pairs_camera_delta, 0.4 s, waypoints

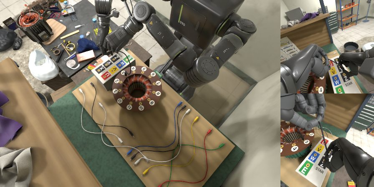R -159 -224 782, 36 57 74, -62 74 -26, 1, tips 17 33 107, 19 55 109, 7 45 63, -10 42 56, -22 42 51. L -137 -219 668, -35 18 92, 73 -56 39, 0, tips 18 -42 106, 19 -51 107, 7 -45 63, -10 -43 56, -22 -42 51. Base. Camera 832, -2 -37 -93

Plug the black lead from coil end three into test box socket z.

R: position x=+0 y=+9 z=+22 rotation rx=-1.3 ry=+0.8 rz=+2.9 grip=-1 thumb thumb_x=+2 thumb_y=+18 thumb_z=-11 index index_x=+3 index_y=-17 index_z=-11 middle middle_x=+0 middle_y=+0 middle_z=+1 ring ring_x=+0 ring_y=+0 ring_z=+1 little little_x=+0 little_y=+0 little_z=+0 | L: position x=+1 y=+8 z=+22 rotation rx=+0.0 ry=+0.0 rz=+0.0 thumb thumb_x=+2 thumb_y=-15 thumb_z=-10 index index_x=+3 index_y=+14 index_z=-10 middle middle_x=+0 middle_y=+0 middle_z=+0 ring ring_x=+0 ring_y=+0 ring_z=+0 little little_x=+1 little_y=+1 little_z=+1 | base forward=+0 left=+0 turn_left=+0.0
